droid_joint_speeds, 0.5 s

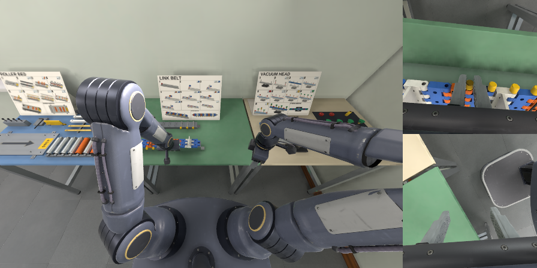R joints 25 5 30 127 -28 54 -46, 321 -233 191, 0 0 -100, -93 37 0, 67. L joints -33 43 -33 122 -15 4 23, 446 166 62, 33 1 -94, -1 100 0, 12. Torso joints 584. Base. Head 0 53. Camera 46 -1 740, 60 0 -80, 0 -100 0

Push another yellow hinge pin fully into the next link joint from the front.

[0.00, 0.00, 0.00, 0.00, 0.00, 0.00, 0.00, 0.39, -0.03, -0.02, -0.02, 0.02, 0.00, 0.00, 0.00, 0.77, 0.000, 0.000, 0.000, 0.000, 0.00, 0.00]
